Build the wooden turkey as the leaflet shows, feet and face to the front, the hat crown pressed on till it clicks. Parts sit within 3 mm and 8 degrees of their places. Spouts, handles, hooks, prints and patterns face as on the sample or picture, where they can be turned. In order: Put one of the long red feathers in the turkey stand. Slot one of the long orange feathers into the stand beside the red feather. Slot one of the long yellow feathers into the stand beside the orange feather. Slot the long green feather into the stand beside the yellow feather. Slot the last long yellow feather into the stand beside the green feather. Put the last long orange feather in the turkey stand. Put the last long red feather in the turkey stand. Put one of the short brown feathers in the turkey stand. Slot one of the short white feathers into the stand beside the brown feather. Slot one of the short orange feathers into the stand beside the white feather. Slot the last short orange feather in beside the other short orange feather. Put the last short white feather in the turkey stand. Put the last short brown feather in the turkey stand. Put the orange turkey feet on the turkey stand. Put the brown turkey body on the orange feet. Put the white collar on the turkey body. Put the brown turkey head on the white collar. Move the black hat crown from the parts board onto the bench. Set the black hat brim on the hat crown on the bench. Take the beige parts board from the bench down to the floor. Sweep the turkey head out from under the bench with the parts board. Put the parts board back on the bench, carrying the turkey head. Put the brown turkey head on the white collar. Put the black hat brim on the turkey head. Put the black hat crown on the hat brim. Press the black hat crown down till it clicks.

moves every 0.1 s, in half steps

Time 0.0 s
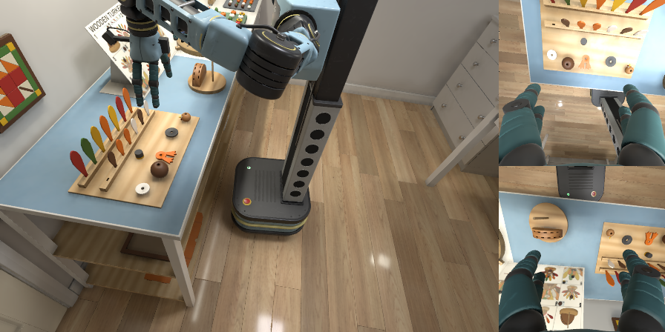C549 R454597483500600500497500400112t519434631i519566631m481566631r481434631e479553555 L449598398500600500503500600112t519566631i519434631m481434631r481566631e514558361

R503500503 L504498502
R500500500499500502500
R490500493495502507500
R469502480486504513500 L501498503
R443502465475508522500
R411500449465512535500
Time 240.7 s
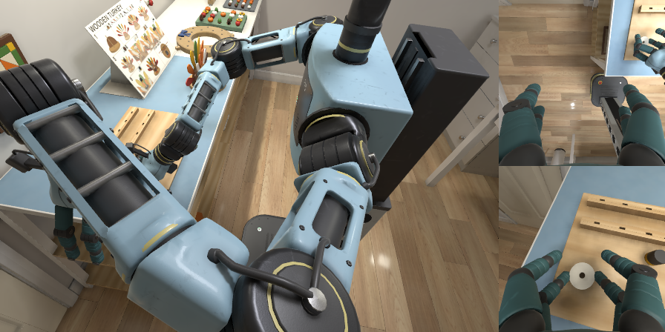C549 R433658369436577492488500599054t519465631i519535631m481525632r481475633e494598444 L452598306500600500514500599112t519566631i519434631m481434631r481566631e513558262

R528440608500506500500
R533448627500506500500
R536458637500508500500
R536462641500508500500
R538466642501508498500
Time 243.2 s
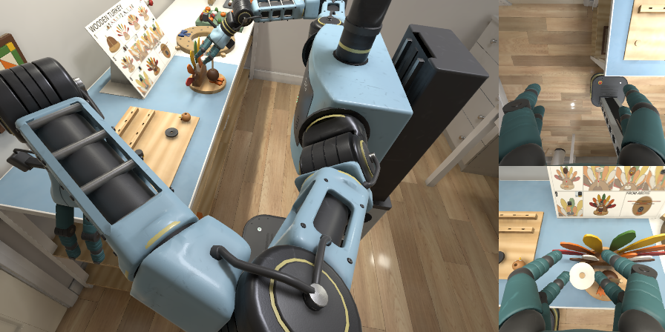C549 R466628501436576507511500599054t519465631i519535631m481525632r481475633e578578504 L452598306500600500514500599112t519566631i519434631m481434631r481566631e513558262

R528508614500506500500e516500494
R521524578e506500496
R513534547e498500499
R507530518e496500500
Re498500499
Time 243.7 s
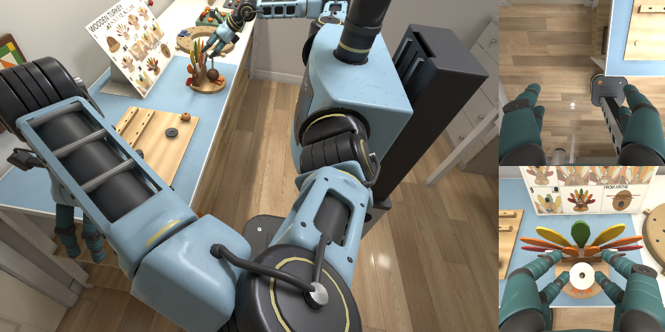C549 R470632520436576508513501599054t519465631i519535631m481525632r481475633e580578503 L452598306500600500514500599112t519566631i519434631m481434631r481566631e513558262

hold
hold
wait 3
R501498498
R500498496
hold
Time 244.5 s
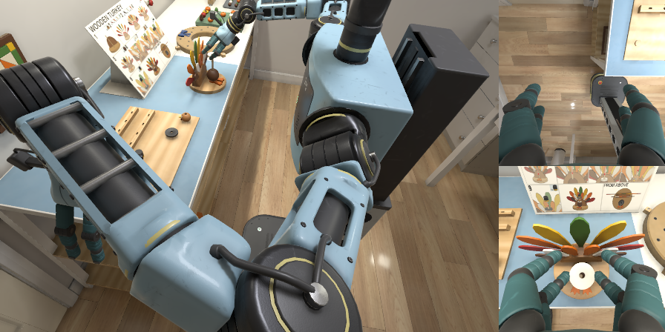C549 R470633520436576509514500599054t519465631i519535631m481525632r481475633e580578503 L452598306500600500514500599112t519566631i519434631m481434631r481566631e513558262

hold
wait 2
R503498499501500498500
R503498499502502494500
R502500496
R502504496
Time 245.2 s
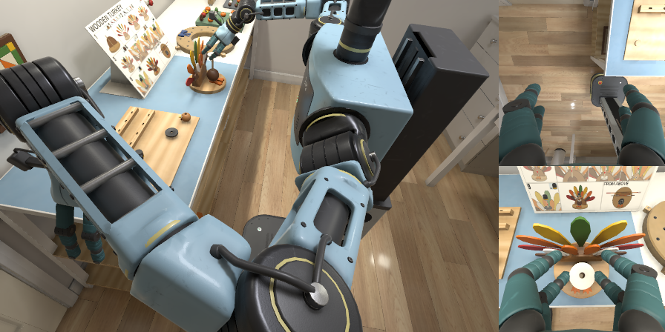C549 R470633519438578509514499599054t519465631i519535631m481525632r481475633e579578503 L452598306500600500514500599112t519566631i519434631m481434631r481566631e513558262

R501506498501500498500
R503510499
R503510499
R501510498
R501508498
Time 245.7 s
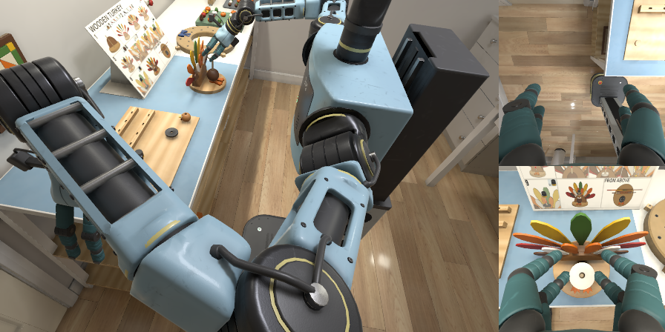C549 R470634519438578510514499599054t519465631i519535631m481525632r481475633e578578504 L452598306500600500514500599112t519566631i519434631m481434631r481566631e513558262

hold
hold
hold
hold
R503518499
R503538499
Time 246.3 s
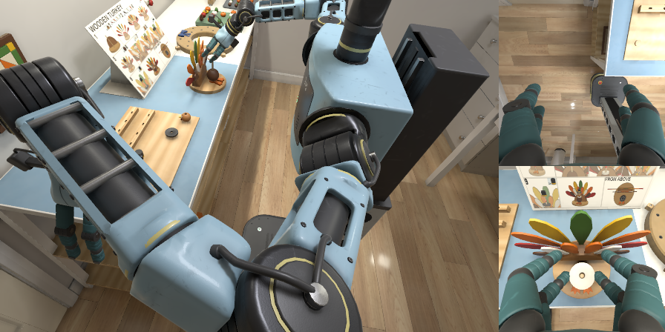C549 R470636519438578510514499599054t519465631i519535631m481525632r481475633e578578504 L452598306500600500514500599112t519566631i519434631m481434631r481566631e513558262

R502558501
R504564502
R504556500
R503544499
hold
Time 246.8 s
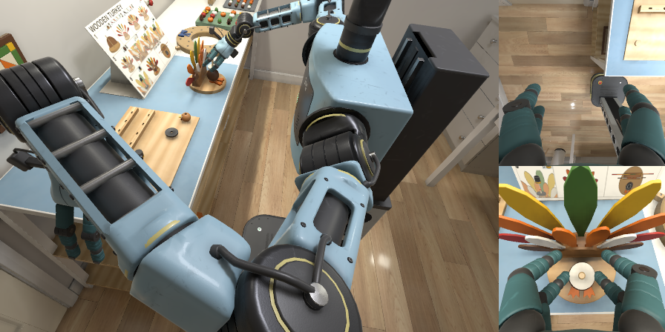C549 R470647519438578510514499599054t519465631i519535631m481525632r481475633e575578504 L452598306500600500514500599112t519566631i519434631m481434631r481566631e513558262

R503512499
hold
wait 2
Rm500499499r500501499
R502498501
R502496501t500499500i500501500m500501500r500499500
